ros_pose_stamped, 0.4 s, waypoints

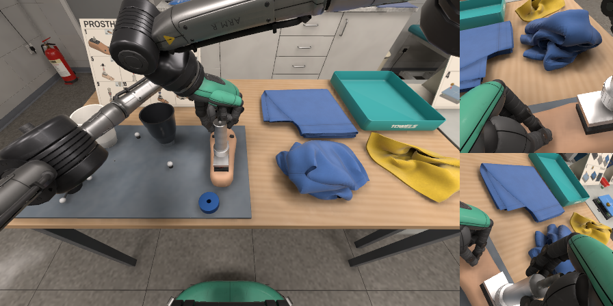R 456 25 991, 0 -1 -100, 52 -86 1, 24, tips 16 28 124, 24 65 126, 6 68 126, -9 40 58, -21 40 52. L 552 27 861, -46 -9 -88, -18 98 -1, 0, tips 22 -43 124, 17 -52 126, 6 -44 65, -10 -42 57, -22 -41 52. Base. Head 0 42. Camera 147 1 1267, 64 0 -77, 0 -100 0
right_pose: {position: {x: 0.4560, y: 0.0250, z: 0.9910}, orientation: {x: 0.963, y: 0.269, z: -0.002, w: 0.003}}
right_gripper: {position: 0.0236}
right_thumb: {thumb_x: 0.0156, thumb_y: 0.0280, thumb_z: 0.1243}
right_index: {index_x: 0.0239, index_y: 0.0653, index_z: 0.1258}
right_middle: {middle_x: 0.0065, middle_y: 0.0677, middle_z: 0.1258}
right_ring: {ring_x: -0.0093, ring_y: 0.0401, ring_z: 0.0575}
right_little: {little_x: -0.0214, little_y: 0.0397, little_z: 0.0524}
left_pose: {position: {x: 0.5518, y: 0.0272, z: 0.8607}, orientation: {x: 0.085, y: -0.967, z: 0.024, w: 0.240}}
left_gripper: {position: 0.0000}
left_thumb: {thumb_x: 0.0220, thumb_y: -0.0434, thumb_z: 0.1241}
left_index: {index_x: 0.0169, index_y: -0.0517, index_z: 0.1256}
left_middle: {middle_x: 0.0063, middle_y: -0.0441, middle_z: 0.0648}
left_ring: {ring_x: -0.0099, ring_y: -0.0420, ring_z: 0.0575}
left_little: {little_x: -0.0217, little_y: -0.0414, little_z: 0.0522}
base: {forward: 0.0000, left: 0.0000, turn_left: 0.000}
head: {pan: 0.000, tilt: 0.732}

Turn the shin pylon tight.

right_pose: {position: {x: 0.4559, y: 0.0242, z: 0.9898}, orientation: {x: 0.793, y: 0.609, z: -0.003, w: 0.000}}
right_gripper: {position: 0.0294}
right_thumb: {thumb_x: 0.0147, thumb_y: 0.0241, thumb_z: 0.1245}
right_index: {index_x: 0.0240, index_y: 0.0681, index_z: 0.1251}
right_middle: {middle_x: 0.0064, middle_y: 0.0700, middle_z: 0.1256}
right_ring: {ring_x: -0.0094, ring_y: 0.0397, ring_z: 0.0583}
right_little: {little_x: -0.0213, little_y: 0.0392, little_z: 0.0534}
left_pose: {position: {x: 0.5491, y: 0.0259, z: 0.8504}, orientation: {x: 0.085, y: -0.966, z: 0.022, w: 0.242}}
left_gripper: {position: 0.0004}
left_thumb: {thumb_x: 0.0156, thumb_y: -0.0446, thumb_z: 0.1219}
left_index: {index_x: 0.0168, index_y: -0.0494, index_z: 0.1245}
left_middle: {middle_x: 0.0063, middle_y: -0.0441, middle_z: 0.0698}
left_ring: {ring_x: -0.0098, ring_y: -0.0410, ring_z: 0.0629}
left_little: {little_x: -0.0207, little_y: -0.0394, little_z: 0.0562}
base: {forward: -0.0001, left: 0.0000, turn_left: 0.000}
